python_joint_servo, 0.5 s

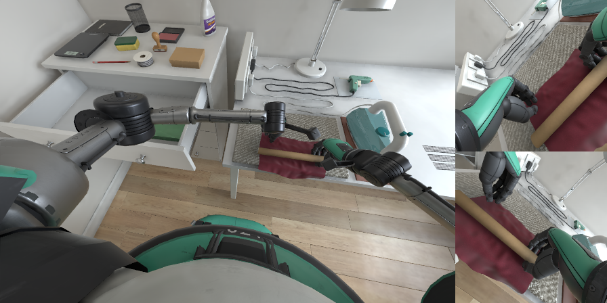R joints -7 63 -14 126 27 -48 40, 422 -254 32, 7 5 -100, 99 15 7, 24, tips 16 27 124, 21 67 125, 4 66 125, -13 63 122, -28 66 110. L joints 71 15 -89 94 32 -72 71, 475 -91 50, -5 1 -100, -96 27 6, 4, tips 15 -38 124, 22 -56 126, 4 -58 126, -13 -58 122, -29 -60 110. Torso joints 239. Base. Camera 126 12 533, 48 10 -87, 17 -99 -2
right.servo_j([-0.128, 1.096, -0.251, 2.199, 0.476, -0.833, 0.705])
right.gripper.move(0.024)
right.move_thumb(0.016, 0.027, 0.124)
right.move_index(0.021, 0.067, 0.125)
right.move_middle(0.004, 0.066, 0.125)
right.move_ring(-0.013, 0.063, 0.122)
right.move_little(-0.028, 0.066, 0.110)
left.servo_j([1.238, 0.256, -1.562, 1.640, 0.561, -1.262, 1.232])
left.gripper.move(0.004)
left.move_thumb(0.015, -0.038, 0.124)
left.move_index(0.022, -0.056, 0.126)
left.move_middle(0.004, -0.058, 0.126)
left.move_ring(-0.013, -0.058, 0.122)
left.move_little(-0.029, -0.060, 0.110)
torso.move(0.239)
base.move(0.000, 0.000, 0.000)

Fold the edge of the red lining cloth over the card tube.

right.servo_j([-0.150, 1.148, -0.200, 2.249, 0.523, -0.855, 0.721])
right.gripper.move(0.038)
right.move_thumb(0.015, 0.020, 0.125)
right.move_index(0.021, 0.073, 0.125)
right.move_middle(0.004, 0.073, 0.125)
right.move_ring(-0.013, 0.073, 0.122)
right.move_little(-0.027, 0.074, 0.109)
left.servo_j([1.232, 0.349, -1.578, 1.887, 0.468, -1.373, 1.339])
left.gripper.move(0.034)
left.move_thumb(0.015, -0.022, 0.124)
left.move_index(0.021, -0.071, 0.125)
left.move_middle(0.004, -0.071, 0.125)
left.move_ring(-0.012, -0.071, 0.121)
left.move_little(-0.028, -0.073, 0.110)
